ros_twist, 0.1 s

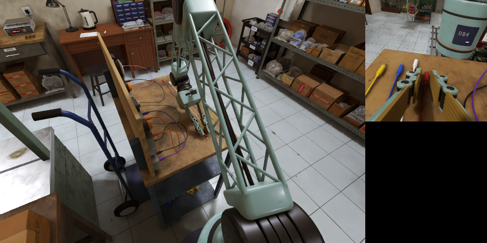R 538 -206 876, -87 -1 -50, -1 100 -1, 23. Camera 51 173 1585, 61 -31 -73, -46 -89 0

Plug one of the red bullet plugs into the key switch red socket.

twist: {linear: {x: 0.004, y: 0.000, z: 0.000}, angular: {x: 0.00, y: 0.00, z: 0.00}}
gripper: {position: 0.000}
